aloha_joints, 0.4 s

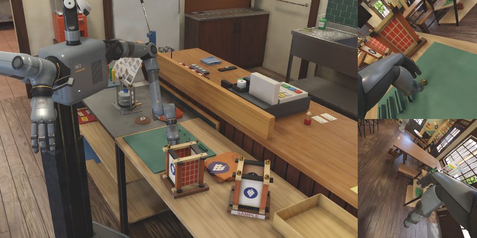R joints 74 133 -68 115 -94 71 -124, 416 -503 554, 0 0 -100, 64 -77 0, 96, tips 17 -13 122, 29 106 123, 6 107 125, -18 107 121. L joints 9 81 -74 102 43 5 7, 349 359 56, 0 0 -100, -71 70 0, 24, tips 16 -27 123, 25 -67 125, 6 -67 125, -13 -40 67. Torso joints 892. Base. Camera 1273 -1203 1149, -44 78 -45, 87 50 2
[0.153, 1.412, -1.292, 1.776, 0.757, 0.094, 0.117, 0.25, 0.016, -0.027, 0.123, 0.025, -0.067, 0.125, 0.006, -0.067, 0.125, -0.013, -0.040, 0.067, 1.286, 2.318, -1.189, 1.999, -1.638, 1.240, -2.160, 1.00, 0.017, -0.013, 0.122, 0.029, 0.106, 0.123, 0.006, 0.107, 0.125, -0.018, 0.107, 0.121, 0.892, 0.000, 0.000, 0.000]

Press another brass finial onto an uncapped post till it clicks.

[0.135, 1.348, -1.275, 1.719, 0.751, 0.082, 0.093, 0.25, 0.016, -0.027, 0.123, 0.026, -0.068, 0.125, 0.006, -0.068, 0.125, -0.013, -0.041, 0.066, 1.286, 2.318, -1.189, 1.999, -1.638, 1.239, -2.160, 1.00, 0.017, -0.013, 0.122, 0.029, 0.106, 0.124, 0.006, 0.107, 0.125, -0.018, 0.107, 0.121, 0.892, 0.000, 0.000, 0.000]
